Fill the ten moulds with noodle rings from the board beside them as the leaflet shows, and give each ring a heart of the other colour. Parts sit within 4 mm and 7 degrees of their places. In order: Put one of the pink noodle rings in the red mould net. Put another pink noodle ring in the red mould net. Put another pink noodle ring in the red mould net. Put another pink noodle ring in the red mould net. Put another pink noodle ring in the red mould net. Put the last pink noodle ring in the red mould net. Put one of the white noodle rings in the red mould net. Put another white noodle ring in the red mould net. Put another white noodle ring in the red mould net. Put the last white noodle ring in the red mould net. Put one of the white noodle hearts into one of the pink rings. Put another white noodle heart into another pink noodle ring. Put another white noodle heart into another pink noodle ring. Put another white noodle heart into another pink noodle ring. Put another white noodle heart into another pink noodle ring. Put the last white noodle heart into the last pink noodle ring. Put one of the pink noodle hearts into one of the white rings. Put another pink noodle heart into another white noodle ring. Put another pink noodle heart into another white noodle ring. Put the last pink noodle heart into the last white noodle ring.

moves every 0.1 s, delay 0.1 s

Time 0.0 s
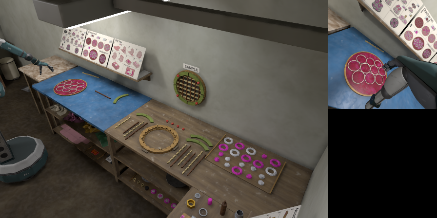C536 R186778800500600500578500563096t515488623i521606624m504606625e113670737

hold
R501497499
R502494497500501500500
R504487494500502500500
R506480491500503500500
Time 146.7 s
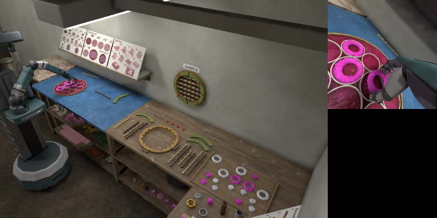C536 R234834829500600500542500591066t515507624i524587625m506588626e195729737

R497508499
R499505499
hold
R500501500
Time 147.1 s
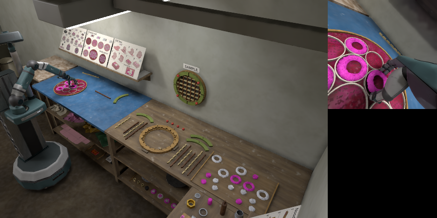C536 R233837828500600500542500591066t515507624i524587625m506588626e195730738

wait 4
R499500500
hold
hold
hold
R500499500t501506500i500497500m500498500
R500498500t501500500i500499500m500499500
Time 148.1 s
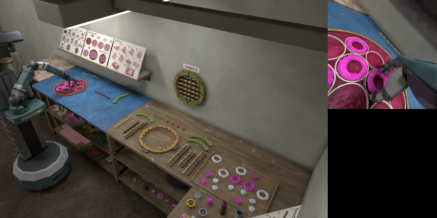C536 R233837829500600500542500591066t515506624i524587625m506588626e195730738

R500496500t500498500i500502500m500502500
R499495500t500496500i500504500m500504500
R499492500t499494500i500508500m500507500
R500488499
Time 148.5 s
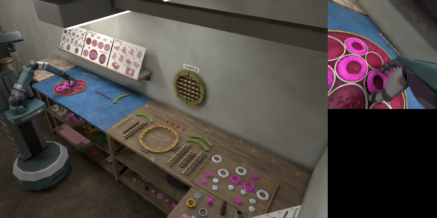C536 R233835829500600500542500591072t515503624i524590625m506591626e195729737

R502481497t500497500i500503500m500503500
R505475492500501500500
R511473481500504500500
R518476469500506500500m501500500
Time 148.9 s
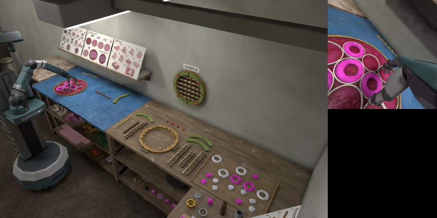C536 R234826826500600500543500590081t515499624i524595625m506595626e194723731

R523482462500507500500
R525488458499508500500
R526493456499508500500
R527496456499508500500
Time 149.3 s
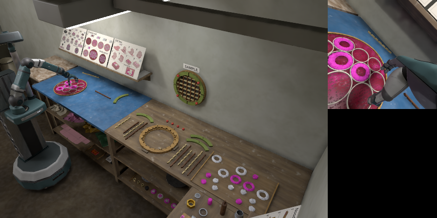C536 R244820810500600500553500585081t515499624i524595625m507595626e194716720

R527499456500509500500
R527500455500509500500
R528500455499510500500
R528500455499510500500
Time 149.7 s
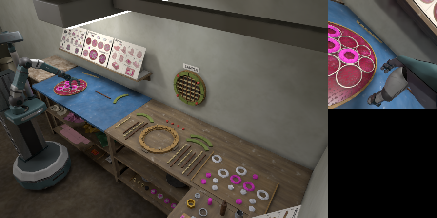C536 R256819791500600501564500577081t515499624i524595625m507595626e196712712

R526500457499509500500
R524500461500509500500
R520499467500507500500
R516500473499506500500
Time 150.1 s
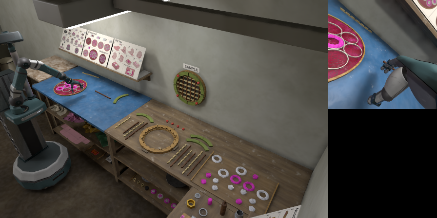C536 R266819775500600501574500567081t515499624i524595625m507595626e198710706

R512500481499504500500
R508500488
R504499493500501500500
hold
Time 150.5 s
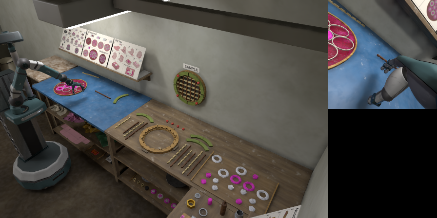C536 R270819768500600500577500564081t515499624i524595625m507595626e198709704

R501500499
hold
hold
hold
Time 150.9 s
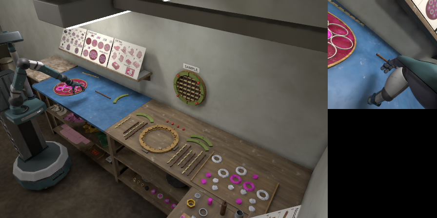C536 R271819767500600500578500563081t515499624i524595625m507595626e199709704

hold
B503500500
B507500500
B512500499
B515500499
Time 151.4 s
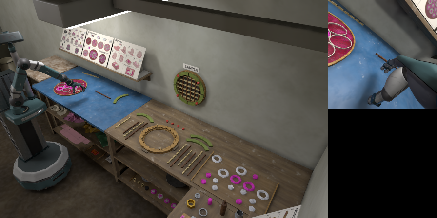C536 R273819766500600500578500563081t515499624i524595625m507595626e201709702

B519500499
B522500499
B526500499
B530500499
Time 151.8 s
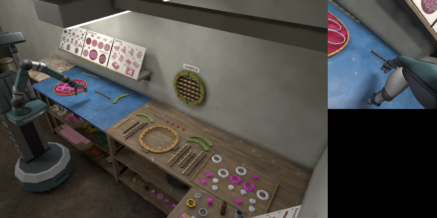C536 R281819760500600500578500563081t515499624i524595625m507595626e209709697

B533500499
B536500498
B540500498
B543500498
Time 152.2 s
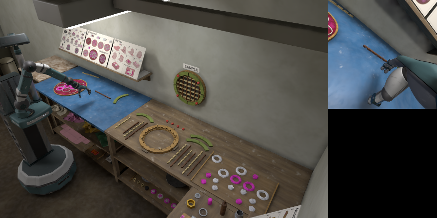C536 R296819749500600500578500562081t515499624i524595625m507595626e222709687

B546500498
B549500497
B552500497
B555500497
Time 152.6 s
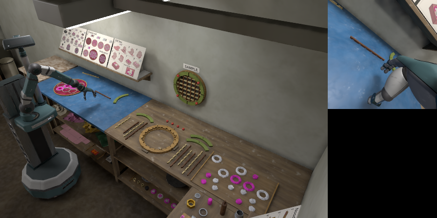C536 R314819736500600500579500562081t515499624i524595625m507595626e239709675

B558500498
B560500497
B562500497
B564500497
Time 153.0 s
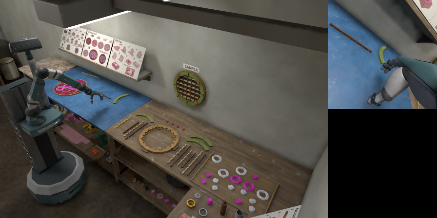C536 R336819719500600500579500561081t515499624i524595625m507595626e260709659

B567500497
B568500497
B570500497
B571500496
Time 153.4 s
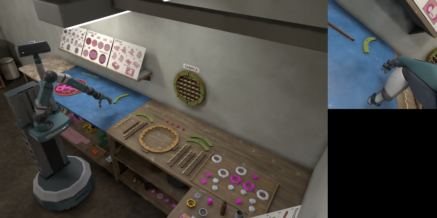C536 R358819703500600500579500561081t515499624i524595625m507595626e284709641

B573499496
B573499496
B575500498
B575500499
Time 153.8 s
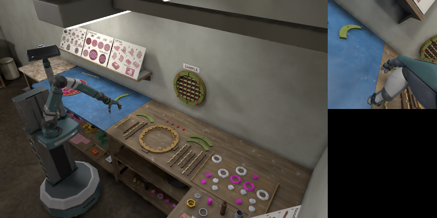C536 R384819682500600500580500560081t515499624i524595625m507595626e310709621

B576500497
B576500496
B576500496
B576500496
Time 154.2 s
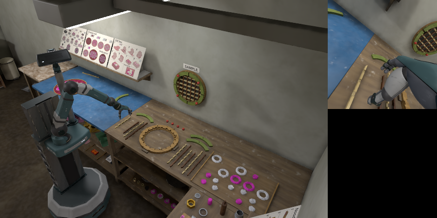C536 R415819658500600500581500559081t515499624i524595625m507595626e336709601

B577500497
B576500497
B575499496
B574499496
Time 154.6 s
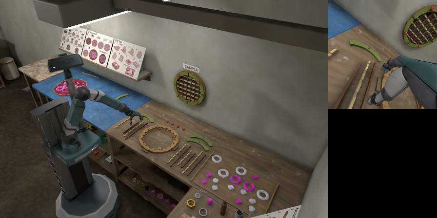C536 R442819636500600500582500558081t515499624i524595625m507595626e362709580

B573500498
B572500499
B571500497
B569500497
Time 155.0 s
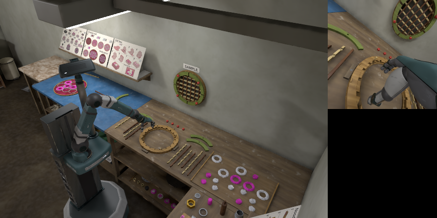C536 R463819619500600500582500558081t515499624i524595625m507595626e387709560

B568500497
B566500496
B563499496
B561499497
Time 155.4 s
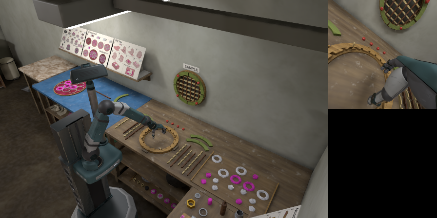C536 R489819596500600500583500556081t515499624i524595625m507595626e409709541

B559500499
B557500500
B554500498
B550500498
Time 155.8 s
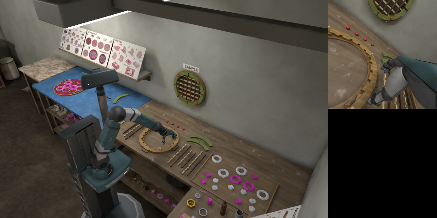C536 R506819582500600500583500556081t515499624i524595625m507595626e429709525

B548500498
B545500498
B542500498
B538500498
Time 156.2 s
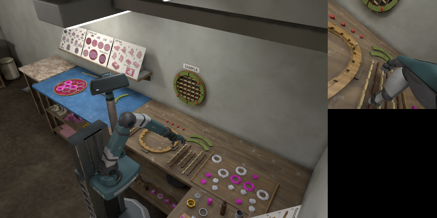C536 R522819569500600500583500556081t515499624i524595625m507595626e444709512

B535500498
B532500498
B528500499
B524500499
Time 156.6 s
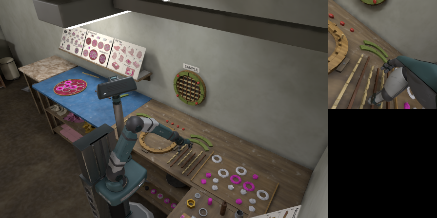C536 R533819559500600500583500555081t515499624i524595625m507595626e455709503

B521500499
B517500499
B513500499
B510500500
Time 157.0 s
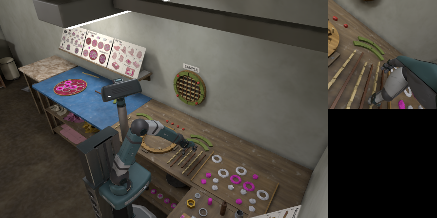C536 R539819554500600500583500555081t515499624i524595625m507595626e461709498

B506500500
hold
hold
hold
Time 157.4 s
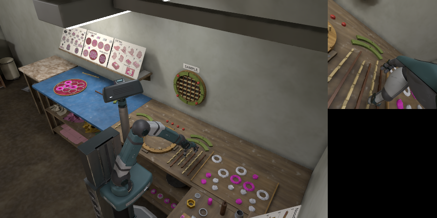C536 R540819553500600500583500555081t515499624i524595625m507595626e462709497

hold
R505500497500501500500
R511501493500502500500
R520502487500504500500
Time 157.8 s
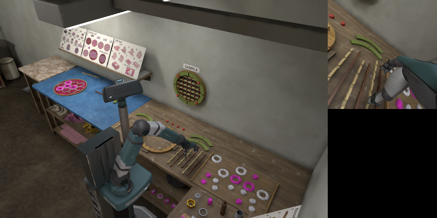C536 R543819551500600500585500553081t515499624i524595625m507595626e463710497

R528502482500506500500
R537502476500508500500
R544503471500509499500
R547503469500509499500
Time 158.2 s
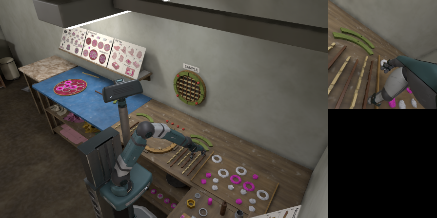C536 R560820541500600500590500543081t515499624i524595625m507595626e471714496

R547503469500509499500
R547503468500508500500
R548503468500508500500
R548504468500508499500
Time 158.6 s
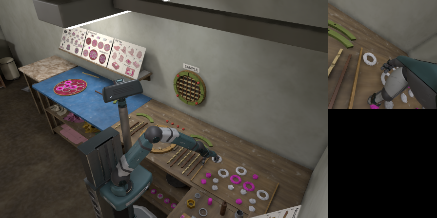C536 R578822531499600500595501532081t515499624i524595625m507595626e482721493

R547504468500507499500
R547504468500507499500
R547504469500506499500
R545505470500506499500
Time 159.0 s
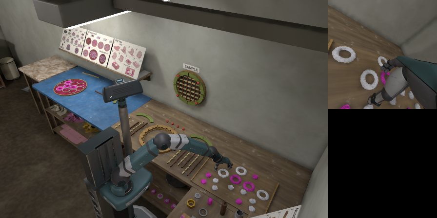C536 R599823518499600500597501522081t515499624i524595625m507595626e494733490

R542506471500505499500
R536507475500504499500
R529508481500503499500
R519508488500502499500
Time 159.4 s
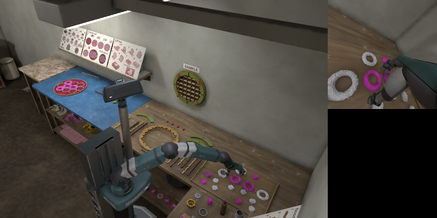C536 R616827507499600500599501515081t515499624i524595625m507595626e504747487

R510507493
R504504496500501499500
hold
hold
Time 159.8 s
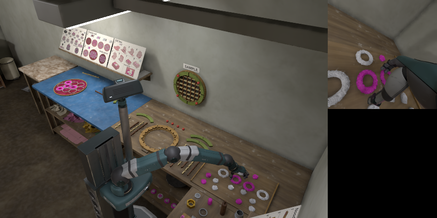C536 R617829506500600500599500514081t515499624i524595625m507595626e506750486

hold
R500501502
R500502505500499500500
R500505507
R500509508500499500500
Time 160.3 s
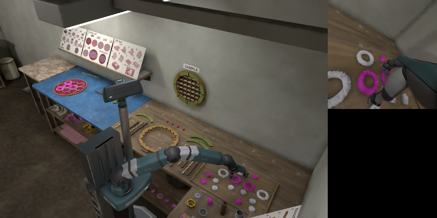C536 R617830508500600500599500515081t515499624i524595625m507595626e506751487

R500513508500499500500
R500514508500499500500
R499514506500499500500
R499513504
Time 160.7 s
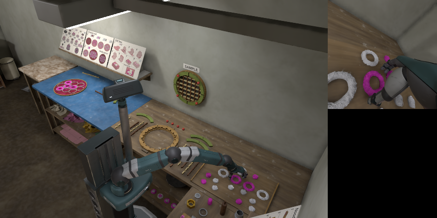C536 R617836511500600500599500517081t515499624i524595625m507595626e507755488

R500508502
R500505501
hold
hold
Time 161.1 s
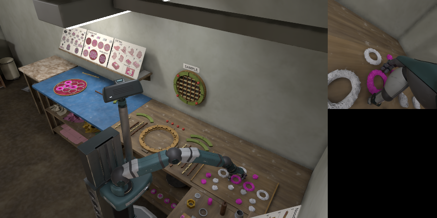C536 R617838512500600500599500517081t515499624i524595625m507595626e508756489

hold
Rt500505500i500494500m500495500
hold
Rt500505500i500494500
Rt500505500i500494500m500495500
Rt499500500i500499500m500495500
hold
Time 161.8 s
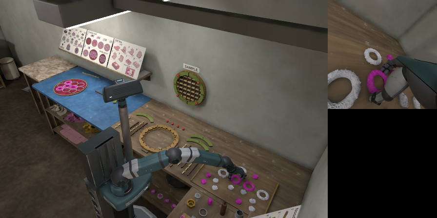C536 R617838512500600500599500517070t515503624i524588625m507589626e507756489

Rt500504500i499498500m500500499
Rt501510500i499495500m500499499
Rt501514500i499493500m500497499
Rt501511500m500495500
R500497500t501512500i500492500m500494500
R500492499
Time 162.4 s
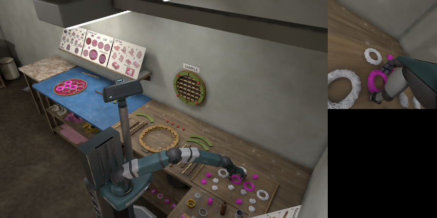C536 R617838512500600500599500517067t515506624i524587625m507589625e507756489

R498485501
R493477504500499500500
R483474510500498500500
R471476516500497500500
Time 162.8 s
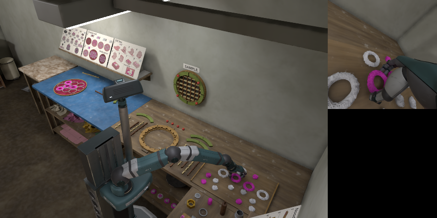C536 R615831513500600500598500518066t515506624i524586625m507588625e504748489

R462481520500496500500
R457486523500495500500
R455491525500494501500
R455494526500494501500
